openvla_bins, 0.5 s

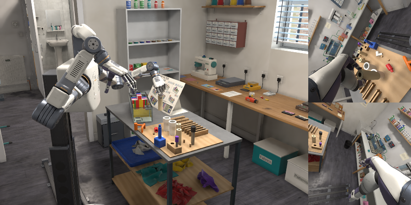R -148 -52 1210, 1 95 33, 100 -1 0, 96, tips 15 -12 123, 21 106 124, 4 106 125, -13 107 122, -28 104 102. L 44 -46 1988, 26 90 35, -19 -31 93, 17, tips 15 -23 124, 15 -66 125, 7 -45 62, -10 -43 56, -22 -41 51. Base. Camera 869, -1 -95 -33

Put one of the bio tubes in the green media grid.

128 128 128 128 128 128 255 128 128 128 128 128 128 128 128 128 128 128 128 128 128 128 93 97 210 129 169 142 4 128 128 128 128 128 128 128 128 128 128 128 128 128 128 128 128 128 128
